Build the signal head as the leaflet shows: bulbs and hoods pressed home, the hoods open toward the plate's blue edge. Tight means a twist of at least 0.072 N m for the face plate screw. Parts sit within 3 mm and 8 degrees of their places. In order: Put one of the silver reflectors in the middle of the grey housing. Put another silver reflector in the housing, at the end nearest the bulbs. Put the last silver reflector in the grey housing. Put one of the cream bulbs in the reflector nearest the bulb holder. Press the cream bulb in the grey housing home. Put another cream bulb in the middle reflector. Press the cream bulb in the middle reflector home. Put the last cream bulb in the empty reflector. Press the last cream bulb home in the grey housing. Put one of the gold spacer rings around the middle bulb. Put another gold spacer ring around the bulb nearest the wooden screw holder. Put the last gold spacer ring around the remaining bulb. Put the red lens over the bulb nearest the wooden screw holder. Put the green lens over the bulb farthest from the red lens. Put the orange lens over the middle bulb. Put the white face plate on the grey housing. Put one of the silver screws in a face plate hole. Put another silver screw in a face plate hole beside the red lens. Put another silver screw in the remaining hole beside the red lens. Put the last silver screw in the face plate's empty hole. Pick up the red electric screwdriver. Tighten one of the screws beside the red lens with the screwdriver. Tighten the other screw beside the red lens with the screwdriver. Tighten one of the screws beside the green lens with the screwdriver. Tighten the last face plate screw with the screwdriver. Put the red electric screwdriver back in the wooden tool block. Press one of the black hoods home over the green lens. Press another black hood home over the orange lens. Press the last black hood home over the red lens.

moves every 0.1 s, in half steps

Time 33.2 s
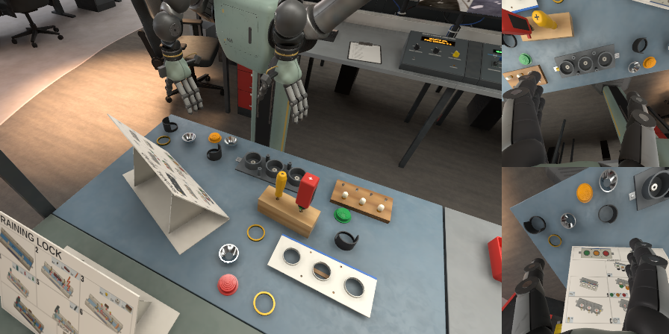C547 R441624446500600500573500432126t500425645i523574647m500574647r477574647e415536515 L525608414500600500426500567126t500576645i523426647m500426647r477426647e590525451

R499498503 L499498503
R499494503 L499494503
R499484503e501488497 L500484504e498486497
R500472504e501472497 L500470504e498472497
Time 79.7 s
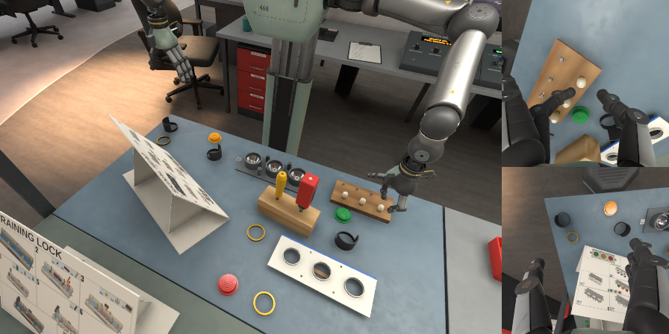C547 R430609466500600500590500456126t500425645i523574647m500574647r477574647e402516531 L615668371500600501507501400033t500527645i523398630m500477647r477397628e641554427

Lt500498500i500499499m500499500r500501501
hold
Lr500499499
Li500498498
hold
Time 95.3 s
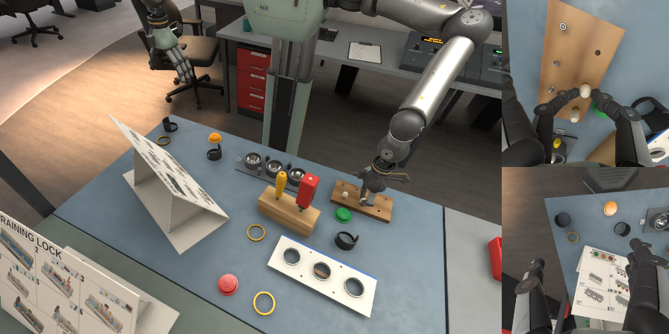C547 R430609466500600500590500456126t500425645i523574647m500574647r477574647e401516531 L601675380500600500481500402014t500516645i523398630m500484647r477398630e638556425

L489456509t500481490i500506505m500530483r500507506
L475448513i500506505m500529484r500507505
L447454529t500481491i500506505m500530484r500506505
L419466544i500507505r500506505
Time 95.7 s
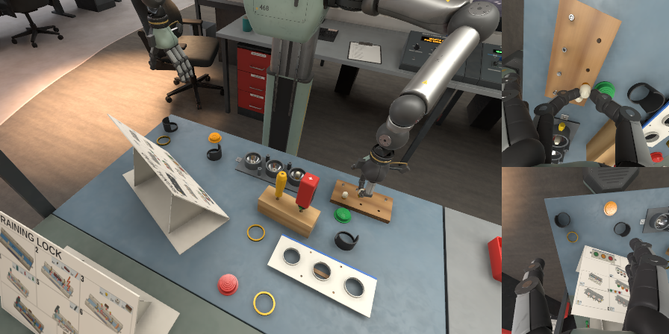C547 R430609466500600500590500456126t500425645i523574647m500574647r477574647e401516531 L595666383500600500481500402011t500515644i523405635m500486646r477405636e640553426

L398476555i500507504r500507504
L388482559i500507504r500505504e449494464
L385484561i500507504r500505503e438492459
L388484562i500507504r500506504e427494456
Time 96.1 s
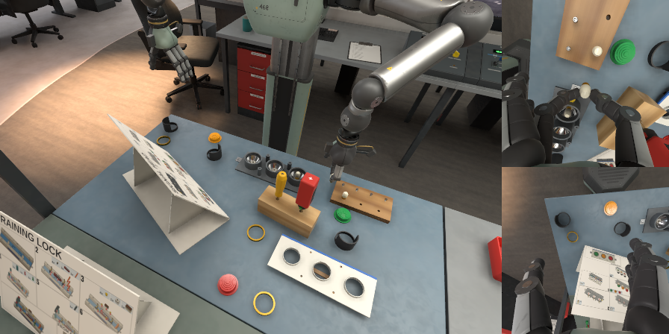C547 R430609466500600500590500456126t500425645i523574647m500574647r477574647e402516531 L571661395500600500481500402011t500515644i523413641m500486646r477411640e630551419

L390484562i500507504r500504502
L388482562i500506503
L390486562
L393488559i500503501r500503501
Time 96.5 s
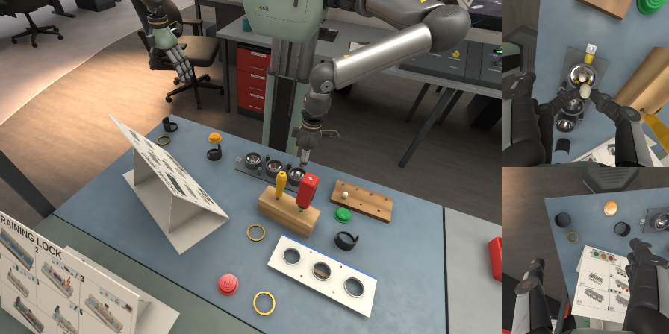C547 R430609466500600500590500456126t500425645i523574647m500574647r477574647e402516531 L547658408500600500481500402011t500515644i523421644m500486646r477416642e611552411

L401500553
L419516544501500502500r500504502e415514485
L452540528r500504502
L476558515
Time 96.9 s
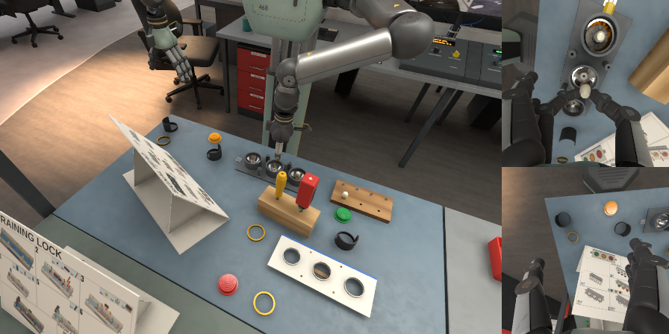C547 R429609467500600500590500456126t500425645i523574647m500574647r477574647e401516531 L529662418500600500481500402011t500515644i523422645m500486646r477420644e593556408

L494556506
L501544502
L503522501
L503506501
